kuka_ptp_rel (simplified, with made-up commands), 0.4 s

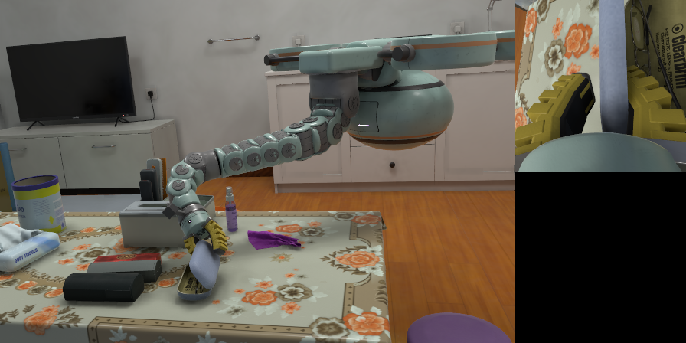R joints -14 27 15 1 59 -33 118, 733 138 60, 2 83 -56, 74 -38 -55, 14. Torso joints 138. Camera 1170 1062 487, -51 -83 -24, -84 54 -7

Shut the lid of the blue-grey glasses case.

PTP_REL {A1 3.26, A2 0.38, A3 -2.02, A4 0.16, A5 -1.72, A6 0.41, A7 -0.36}
GRIP(23.8)
